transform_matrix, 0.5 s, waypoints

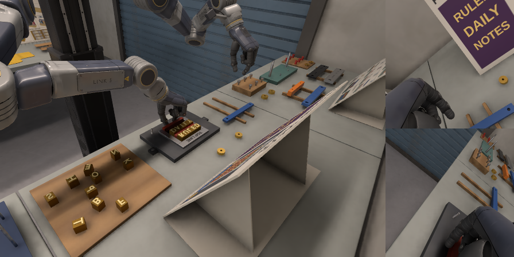R 318 74 883, 0 1 -100, 0 100 1, 10, tips 15 29 124, 15 65 125, 7 43 74, -10 40 66, -21 39 60. L 410 325 1023, 0 0 -100, -100 1 0, 10, tips 15 -29 124, 15 -65 125, 6 -43 74, -10 -40 66, -21 -39 60. Base. Camera 771 -351 1305, -51 62 -59, 75 66 5
right matrix: -1.000 -0.002 -0.004 0.318 -0.002 1.000 0.010 0.074 0.004 0.010 -1.000 0.883; gripper: 0.010; thumb: 0.015 0.029 0.124; index: 0.015 0.065 0.125; middle: 0.007 0.043 0.074; ring: -0.010 0.040 0.066; little: -0.021 0.039 0.060
left matrix: -0.008 -1.000 0.001 0.410 -1.000 0.008 0.003 0.325 -0.003 -0.001 -1.000 1.023; gripper: 0.010; thumb: 0.015 -0.029 0.124; index: 0.015 -0.065 0.125; middle: 0.006 -0.043 0.074; ring: -0.010 -0.040 0.066; little: -0.021 -0.039 0.060
base: 0.000 0.000 0.000

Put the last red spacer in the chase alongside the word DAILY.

right matrix: -1.000 -0.001 -0.005 0.342 -0.001 1.000 0.010 0.075 0.005 0.010 -1.000 0.883; index: 0.015 0.064 0.125
left matrix: -0.008 -1.000 0.001 0.410 -1.000 0.008 0.004 0.325 -0.004 -0.001 -1.000 1.023; thumb: 0.015 -0.028 0.124; index: 0.015 -0.064 0.125; middle: 0.006 -0.043 0.075; ring: -0.010 -0.041 0.065
